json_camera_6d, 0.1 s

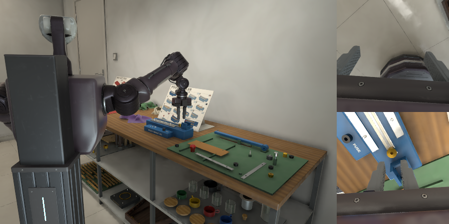R 79 31 1375, -2 97 24, 93 -7 36, 26. L -610 256 1405, -2 97 23, 100 1 6, 110. Base. Camera 1237, 2 -97 -23
{"right": {"position": [0.079, 0.031, 1.375], "rotation": [-0.367, -0.228, 0.902, 0.930, -0.073, 0.360], "gripper": 0.026}, "left": {"position": [-0.610, 0.256, 1.405], "rotation": [-0.059, -0.232, 0.971, 0.998, 0.005, 0.062], "gripper": 0.110}, "base": [0.000, 0.000, 0.000]}

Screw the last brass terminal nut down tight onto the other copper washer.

{"right": {"position": [0.105, 0.032, 1.336], "rotation": [-0.429, -0.221, 0.876, 0.903, -0.087, 0.420], "gripper": 0.026}, "left": {"position": [-0.609, 0.256, 1.404], "rotation": [-0.059, -0.233, 0.971, 0.998, 0.007, 0.063], "gripper": 0.110}, "base": [0.000, 0.000, 0.000]}
